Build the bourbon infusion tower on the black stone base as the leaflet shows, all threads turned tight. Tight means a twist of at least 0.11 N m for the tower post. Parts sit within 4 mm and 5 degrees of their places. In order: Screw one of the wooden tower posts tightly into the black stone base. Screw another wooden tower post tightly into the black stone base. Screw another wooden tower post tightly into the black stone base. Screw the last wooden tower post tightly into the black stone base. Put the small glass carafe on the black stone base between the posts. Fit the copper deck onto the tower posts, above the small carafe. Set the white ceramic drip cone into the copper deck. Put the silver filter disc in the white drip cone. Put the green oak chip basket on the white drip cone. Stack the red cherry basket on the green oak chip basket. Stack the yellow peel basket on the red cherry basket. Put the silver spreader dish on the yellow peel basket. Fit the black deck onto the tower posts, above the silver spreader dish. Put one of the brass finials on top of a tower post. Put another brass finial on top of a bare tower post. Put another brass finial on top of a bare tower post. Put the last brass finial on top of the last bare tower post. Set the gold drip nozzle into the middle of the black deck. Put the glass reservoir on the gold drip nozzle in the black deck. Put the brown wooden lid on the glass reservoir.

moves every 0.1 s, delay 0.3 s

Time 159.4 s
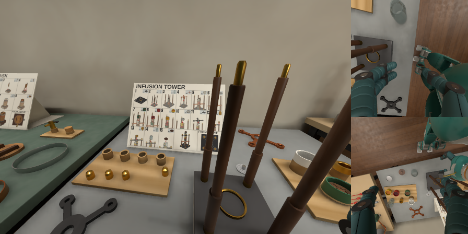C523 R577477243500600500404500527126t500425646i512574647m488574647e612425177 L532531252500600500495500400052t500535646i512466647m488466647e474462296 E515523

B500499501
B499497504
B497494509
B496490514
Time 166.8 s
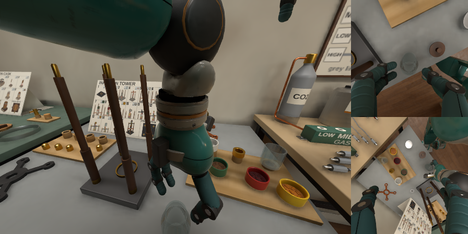C523 R530477305500600500424500435126t500425646i512574647m488574647e604425296 L496551285500600500571500430052t500535646i512466647m488466647e434474250 E459523

L497506497
L495512495
L496516496
L498517498
L500511499
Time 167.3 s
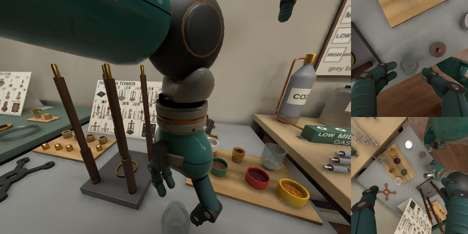C523 R530477305500600500424500435126t500425646i512574647m488574647e604425296 L496552285500600500571500430052t500535646i512466647m488466647e433476250 E459523

hold
L500500500
hold
Lt500496500i500504500m500504500
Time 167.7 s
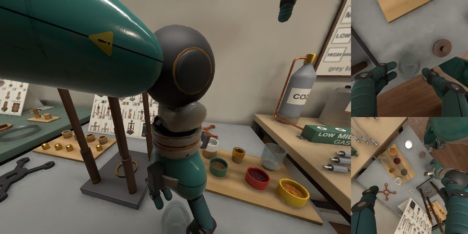C523 R530477305500600500424500435126t500425646i512574647m488574647e604425296 L495558283500600500571500430052t500535646i512466647m488466647e433479250 E459523

Lt500495500i500505500m500505500
Lt500495500i500505500m500505500
Lt500495500i500505500m500505500
Lt500495500i500505500m500505500
Lt500494500i500505500m500505500
Lt500495500i500505500m500505500
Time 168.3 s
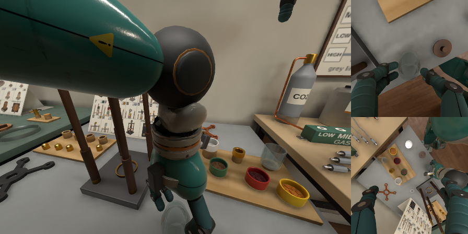C523 R530477305500600500424500435126t500425646i512574647m488574647e604425296 L495559283500600500571500430044t500531646i512470647m488470647e433479250 E459523

Lt500499500i500505500m500505500
Lt500496499i500502499m500502499
Lt500492497i500505498m500505498
Lt500487496i500507498m500507498
Li500508498m500508498
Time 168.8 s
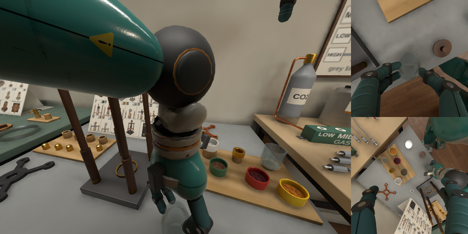C523 R530477305500600500424500435126t500425646i512574647m488574647e604425296 L495559283500600500571500430034t500526646i512475647m488475647e433479250 E459523

hold
Li500509498m500509498
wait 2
L500490500
L499478500
L498463501500499500500
L496452501500497500500
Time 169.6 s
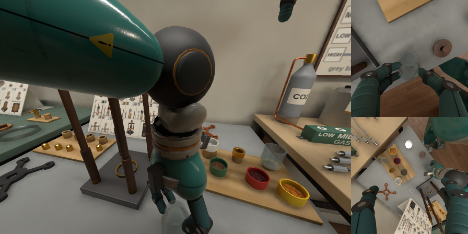C523 R530477305500600500424500435126t500425646i512574647m488574647e604425296 L495559283500600500571500430032t500524645i512475647m488475646e433479250 E459523

L492445501500496500500
L488443501499496500500
L484444502499495500500
L479444503499495500500
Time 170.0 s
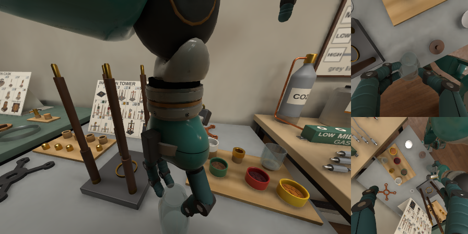C523 R530477304500600500424500435126t500425646i512574647m488574647e604425296 L494544283500600501572500431032t500524645i512475647m488475647e430470249 E459523

L474446503500495501500
L470449503500494501500
L466452504499494500500
L463454505499494500500
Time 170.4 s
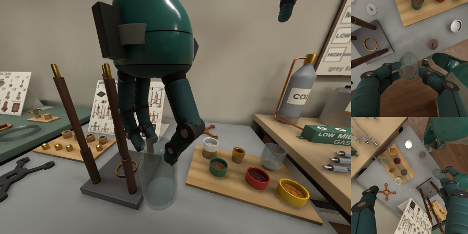C523 R530477305500600500424500435126t500425646i512574647m488574647e604425296 L489523284500600500577500436032t500524645i512475647m488475647e425457245 E459523

L462455507500493500500
L463455509500493500500
L465455514499493501500
L468456521499493501500
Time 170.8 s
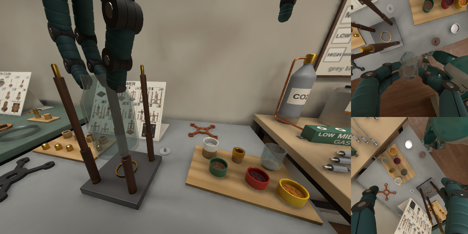C523 R530477305500600500424500435126t500425646i512574647m488574647e604425296 L473498286500600500582500443032t500524645i512475647m488475647e417446238 E459523

L476461530499493501500e522474504
L485468539500494501500e534477513
L494483544500494501500e542491523
L500502546500494500500e546506529
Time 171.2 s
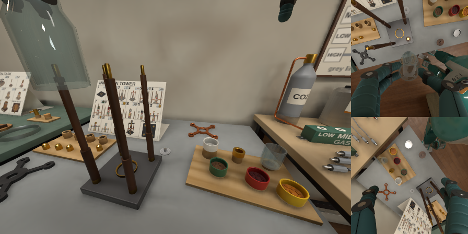C523 R530477304500600500424500435126t500425646i512574647m488574647e604425296 L460481291500600500587500451032t500524645i512475647m488475647e416438234 E459523

L504521541500494501500
L506536533501495501500
L505550524501495501500
L504557517501494501500
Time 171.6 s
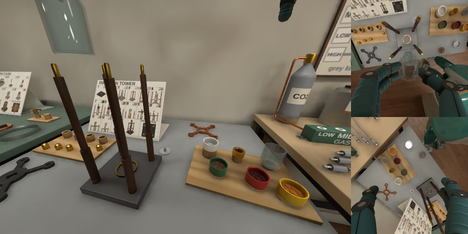C523 R530477305500600500424500435126t500425646i512574647m488574647e604425296 L454470310501600499592499461032t500524645i512475647m488475647e433433243 E459523

L503559511501494500500
L502559507501495500500
L502559505501495500500
L502560504501496500500
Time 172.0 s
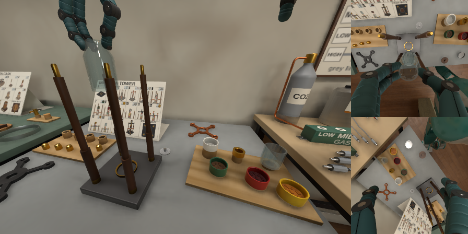C523 R530477305500600500424500435126t500425646i512574647m488574647e604425296 L456489321500600499595500469032t500524645i512475647m488475647e442444250 E459523

L501559503500497500500
L501558502500497500500
L501556501
L501552500
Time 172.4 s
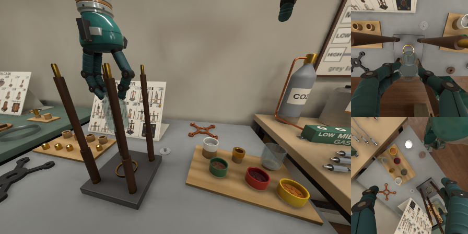C523 R530477305500600500424500435126t500425646i512574647m488574647e604425296 L456515324500600500597500476032t500524645i512475647m488475647e439458252 E459523

L500541500
L500528500
L500514500
hold
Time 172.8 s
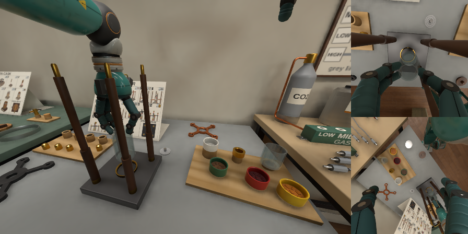C523 R530477305500600500424500435126t500425646i512574647m488574647e604425296 L457540324500600499598500478032t500524645i512475647m488475647e440471253 E459523

hold
L500500500
hold
L498501500501500500500
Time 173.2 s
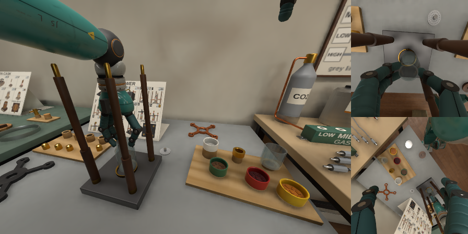C523 R530477305500600500424500435126t500425646i512574647m488574647e604425296 L457548325500600500598500478032t500524645i512475647m488475647e442476253 E459523

L496501500501500501500
L495502500501500501500
L497503500
L499504500
L500504500
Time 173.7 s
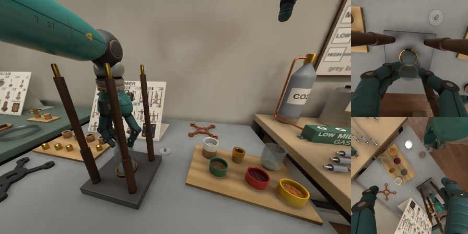C523 R530477305500600500424500435126t500425646i512574647m488574647e604425296 L456548325499600501598501478032t500524645i512475647m488475647e441476253 E459523

L500505500
L500505500
L500505500
L500504500
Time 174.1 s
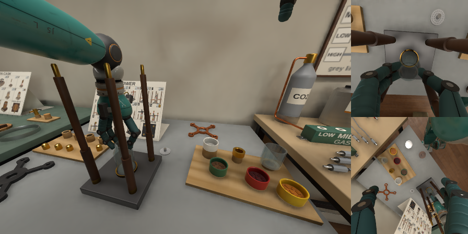C523 R530477305500600500424500435126t500425646i512574647m488574647e604425296 L455550325499600501598501478032t500524645i512475647m488475647e440477253 E459523

hold
hold
Lt500495499i500504499m500504499
Lt500501500i500501500m500501500
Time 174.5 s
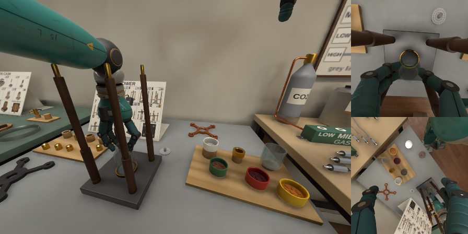C523 R530477304500600500424500435126t500425646i512574647m488574647e604425296 L455552325499600501598501478032t500524645i512475647m488475647e441478253 E459523

L500500500t500502500i500498500m500498500
Lt500502500i500497500m500497500
Lt500503500i500496500m500496500
Lt500508500i500493500m500493500
hold
R500500501 Li500495500
R500499505500500501500 Lm500498500
R500499511500501503500e503505502 Lt500501500
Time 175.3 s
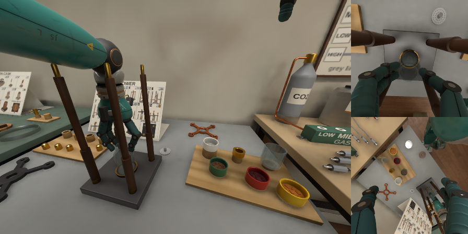C523 R530477305500600500424500435126t500425646i512574647m488574647e604425296 L455552325499600501598501478042t500530646i512471647m488471647e441478253 E459523

R500499519500502504500e505507503
R501499526500502505500e505511505 L501500500
R502500532500502506500e506515507
R503502538500502507500e506519510
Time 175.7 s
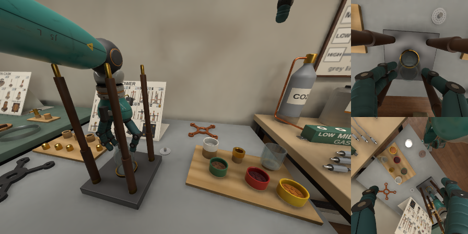C523 R530477307498600500424498435126t500425646i512574647m488574647e604427297 L455552325499600501598501478051t500534646i512466647m488467647e441478253 E459523

R505504543500503507500e506520511
R507510547500503506500e503522513
R509515549501503504500e501523514
R509520549501502503500e498524516
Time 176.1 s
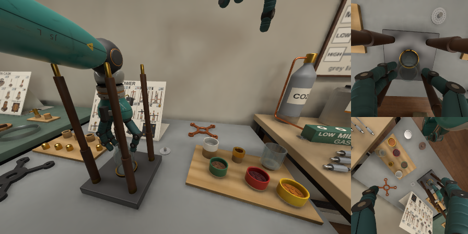C523 R530476320489599499422491438126t500425646i512574647m488574647e607433300 L455552325499600501598501478051t500535646i512466647m488467647e441478253 E459523

R509525548e496522517
R509530547500501500500e493521517
R509532544500500498500e490522518
R509536539500499496500e488521518
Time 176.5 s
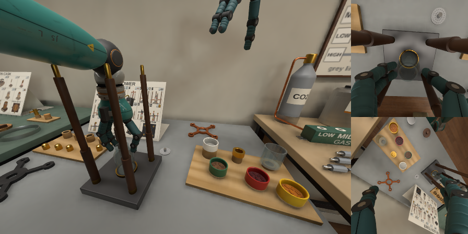C523 R534482341482598500421485441126t500425646i512574647m488574647e608443306 L455552325499600501598501478051t500535646i512466647m488467647e441478253 E459523

R507535535501498494500e487515516
R506532530501497493500e485513514
R505529525501497493500e485511513
R505524522501497493500e486510511
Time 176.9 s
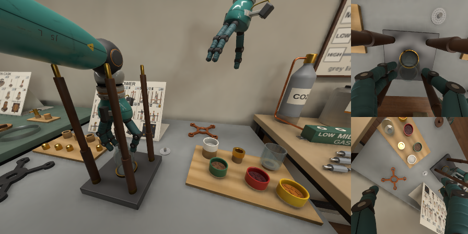C523 R538496360483599499421486441126t500425646i512574647m488574647e603453314 L455552325499600501598501478051t500535646i512466647m488467647e441478253 E459523

R504522517501497494500e487508510
R503518513501497495500e490505507
R503510510501498496500e492502505
R502506506501499497500
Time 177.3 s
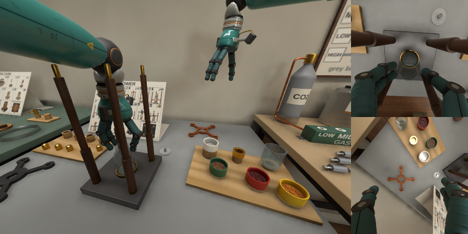C523 R541509372493600499422494437126t500425646i512574647m488574647e597458320 L455552325499600501598501478051t500535646i512466647m488467647e441478253 E459523

hold
hold
hold
R498493503t500506500i500494500m500494500 L500490500
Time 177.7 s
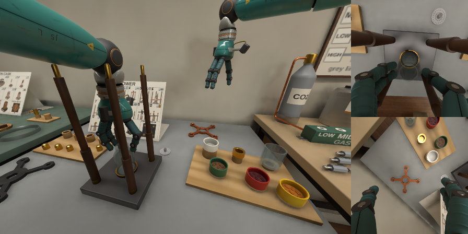C523 R543514377500600500424500435126t500425646i512574647m488574647e593460323 L455552325499600501598501478051t500535646i512466647m488467647e441478253 E459523

R496488508t500512500i500488500m500488500 L500478500
R491492516t500511500i500489500m500489500 L499463500
R487504523500502500500t500509499i500490499m500490499 L499453500
R487522525500508499500t500507500i500489500m500489500 L498444501
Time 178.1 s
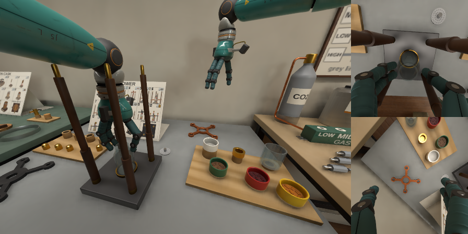C523 R542513377500600500424500435126t500427646i512572647m488572647e592460323 L455551325499600501598501478051t500535646i512466647m488467647e441478253 E459523

R490538523500514499500t500506500i500489500m500489500 L498441501499500500500
R493548519500519500500t500506500i500489500m500489500 L498440501
R496552515501524500500t500507500i500496500m500496500 L497441501
R497555512501527500500t500507500i500496500m500496500 L495441501
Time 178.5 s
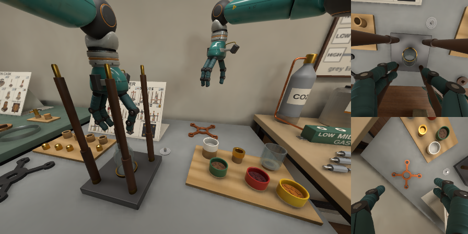C523 R538515386500600500421500439100t500440646i512557647m488557647e583464328 L455531325499600502598501478051t500535646i512466647m488467647e438466252 E459523

R496555510501528500500t500501500i500499500m500499500 L491444501499500500500
R496555509501527500500t500501500i500494500m500494500 L483452498
R497554508501526499500t500501500i500498500m500498500 L476462493
R497547505500521500500 L471473483
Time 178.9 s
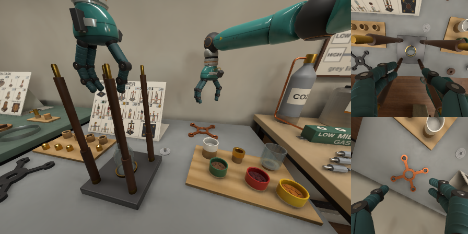C523 R536537393500600499405500469083t500448646i512548647m488548647e575475331 L453505325499600501598501478051t500535646i512466647m488467647e440453252 E459523

R497540503500516500500t500511500i500494500m500494500 L469481473
R499533502501512500500t500504500i500501500m500501500 L466489465
R499527501501508500500 L463497460
R500518500501505500500 L462508458
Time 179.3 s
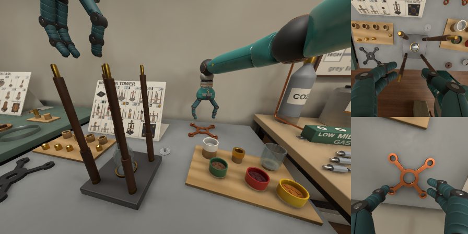C523 R535560397500600499400500506079t500449646i512545647m488545647e565486331 L444488322499600501598501478051t500535646i512466647m488467647e437444248 E459523

R500508500 L463518458
L466525461
L469529465
L475528472e475510470
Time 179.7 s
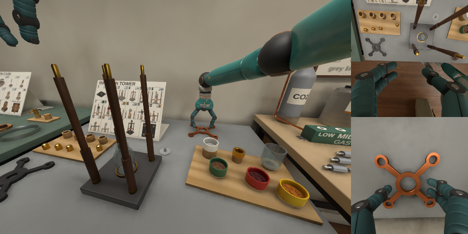C523 R534572397500600500402500520074t500454646i512545647m488545647e559493330 L429487305499600501598501478051t500535646i512466647m488467647e414442233 E459523

L482521480
L490512488
L496506495
hold
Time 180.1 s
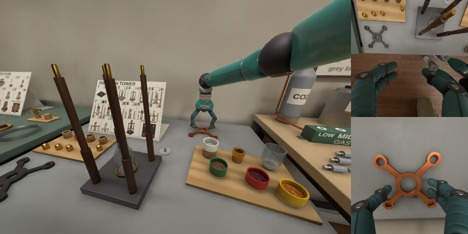C523 R535572398500600500402500520075t500453646i512546647m488546647e559493330 L416498289499600500598501478051t500535646i512466647m488467647e398446218 E459523

hold
hold
R501506501
R503513502499501501500
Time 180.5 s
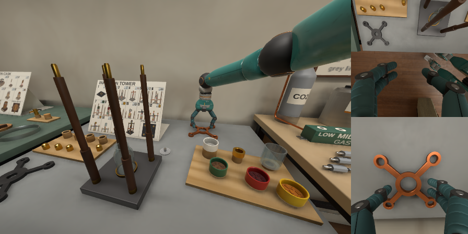C523 R535572398500600500402500520075t500453646i512546647m488546647e559493330 L413502286499600500598501478051t500535646i512466647m488467647e396448215 E459523

R502516502
R500515501500500501500
R500509500
hold
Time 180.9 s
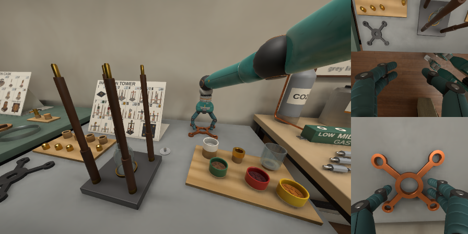C523 R535575398499600500402499521075t500453646i512546647m488546647e556495330 L413502286499600500598501478051t500535646i512466647m488467647e396448215 E459523

hold
hold
Rt500503500i500496500m500496500
R502502501i500495500m500495500
Rt500504500
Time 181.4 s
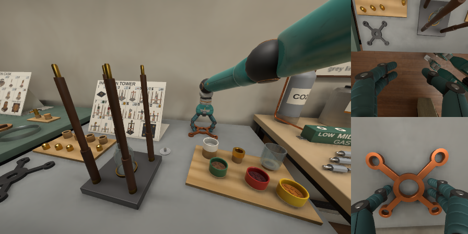C523 R535578399498600500402498520075t500453646i512546647m488546647e551497329 L413502286499600500598501478051t500535646i512466647m488467647e396448215 E459523

Rt500504500i500495500m500495500
Rt500504500i500495500m500495500
Rt500505500i500495500m500495500
Rt500505500i500495500m500495500
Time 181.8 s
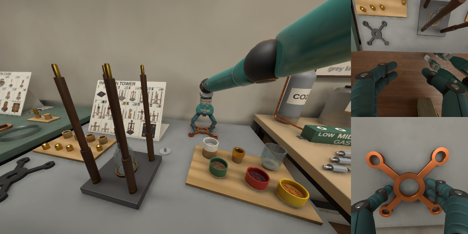C523 R536578399498600500402498520070t500455646i512542647m488544646e550497329 L413502286499600500598501478051t500535646i512466647m488467647e396448215 E459523

Rt500505500i500495500m500495500
Rt500505500i500495500m500495500
Rt500500499i500499500m500495500
Rm500495500
